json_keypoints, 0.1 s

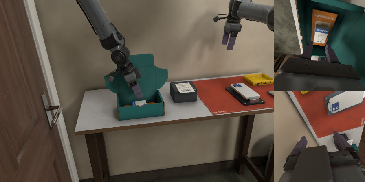R 513 -93 241, 4 12 -99, -100 -4 -5, 94. L 201 374 102, 9 -31 -95, 97 23 2, 42. Base. Camera -739 235 565, 89 14 -43, 12 -99 -7
{"right": {"points": [508.0, -107.3, 359.9, 570.1, -90.7, 243.6, 456.3, -95.1, 238.1]}, "left": {"points": [190.4, 411.4, 216.0, 231.5, 381.5, 102.9, 170.9, 367.3, 101.8]}, "base": [0.0, 0.0, 0.000]}

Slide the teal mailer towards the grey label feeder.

{"right": {"points": [507.7, -107.7, 359.8, 569.8, -91.2, 243.5, 456.0, -95.6, 238.0]}, "left": {"points": [166.9, 391.6, 240.1, 209.7, 372.9, 126.8, 160.8, 362.0, 121.3]}, "base": [-0.1, 0.1, 0.000]}
